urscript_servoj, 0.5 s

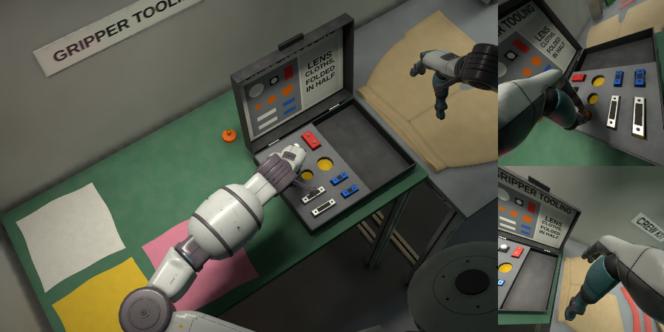R joints 144 52 -71 111 -100 97 -124, 705 -201 328, 0 0 -100, 100 0 0, 119, tips 21 -14 152, 30 130 154, 6 130 155. L joints 130 61 -88 122 75 -61 33, 694 163 76, 2 -1 -100, -84 54 -2, 0, tips 22 -43 153, 24 -72 155, 8 -55 79. Torso joints 282. Base. Camera -17 433 1490, 48 -10 -87, -27 -96 -4
servoj([2.5090, 0.9097, -1.2473, 1.9369, -1.7429, 1.6930, -2.1583]) # right
rq_move(0) # right
set_thumb([0.021, -0.014, 0.152]) # right
set_index([0.030, 0.130, 0.154]) # right
set_middle([0.006, 0.130, 0.155]) # right
servoj([2.2757, 1.0681, -1.5283, 2.1342, 1.3055, -1.0668, 0.5776]) # left
rq_move(255) # left
set_thumb([0.022, -0.043, 0.153]) # left
set_index([0.024, -0.072, 0.155]) # left
set_middle([0.008, -0.055, 0.079]) # left
set_torso([0.282])
set_base([0.000, 0.000, 0.0000])

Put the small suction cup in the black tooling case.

servoj([2.2588, 1.0702, -1.5320, 2.1397, 1.2849, -1.0565, 0.5845]) # left
set_thumb([0.023, -0.052, 0.151]) # left
set_index([0.026, -0.063, 0.152]) # left
set_middle([0.008, -0.055, 0.078]) # left
